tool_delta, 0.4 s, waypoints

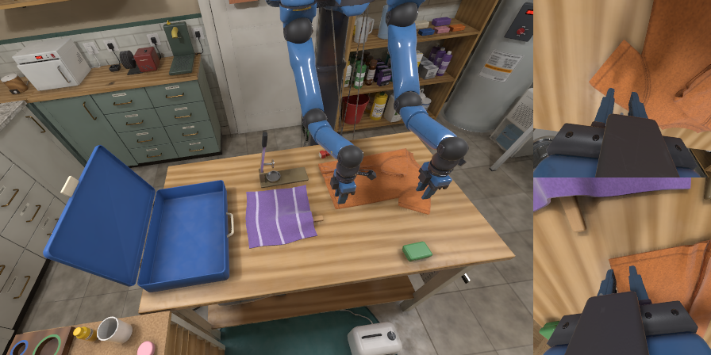R 220 791 561, 0 100 1, -13 -1 99, 26. L 530 786 563, 0 100 0, -13 0 99, 28. Base. Camera 837, -6 75 65, 100 8 0

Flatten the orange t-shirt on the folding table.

R503497502501500500500 L502456506501501500500 B500500500
